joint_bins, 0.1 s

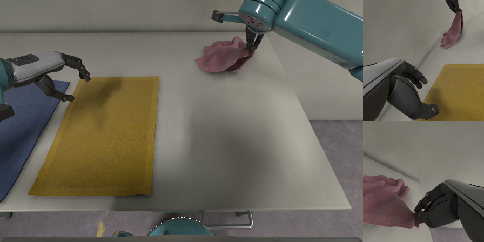R joints 91 32 -72 97 31 -102 84, 642 -208 949, 18 -12 -98, 83 -52 21, 0, tips 15 44 123, 24 54 125, 4 54 124. L joints 69 86 -60 133 62 -39 29, 488 269 936, 26 -14 -95, -84 46 -30, 49, tips 15 -15 124, 21 -79 125, 4 -79 126. Torso joints 212. Base. Head 0 57. Camera 179 0 1252, 54 0 -84, 0 -100 0

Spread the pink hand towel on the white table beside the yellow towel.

128 134 126 139 132 129 129 0 128 128 128 128 128 128 128 128 128 128 121 132 126 130 120 125 126 128 127 128 128 128 128 128 128 128 128 128 128 128 128 128
